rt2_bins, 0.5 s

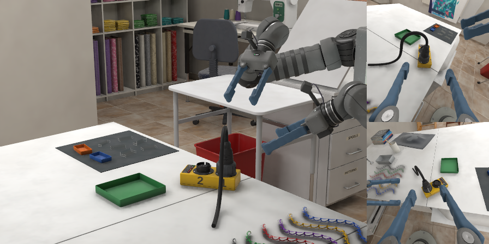R 575 -60 234, 65 40 -64, 50 -86 -3, 68. L 562 109 150, 53 -66 -54, -76 -65 4, 104. Camera 1391 1411 661, -38 -88 -29, -92 40 -1

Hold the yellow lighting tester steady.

0 154 160 81 119 133 81 123 159 93 85 126 118 147 47
